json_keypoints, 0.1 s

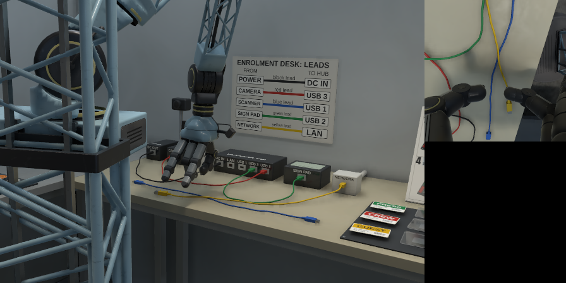R 452 -172 66, -1 5 -100, -96 29 3, 28, tips 0 -27 158, 30 119 162, 0 24 160, -30 125 157. Camera -802 -481 419, 96 21 -19, 21 -98 2
{"arm": {"points": [453.6, -178.8, 185.3, 475.1, -179.4, 64.9, 429.6, -165.6, 66.1], "thumb": [0.0, -26.7, 157.8], "index": [30.3, 118.9, 162.0], "middle": [0.0, 24.2, 160.0], "ring": [-30.3, 124.5, 156.8]}}

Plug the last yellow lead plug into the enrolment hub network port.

{"arm": {"points": [443.0, -128.3, 177.1, 464.5, -123.8, 56.8, 417.3, -117.7, 58.0], "thumb": [0.0, -26.9, 157.8], "index": [30.3, 124.4, 156.4], "middle": [0.0, 24.0, 159.8], "ring": [-30.3, 124.8, 156.5]}}
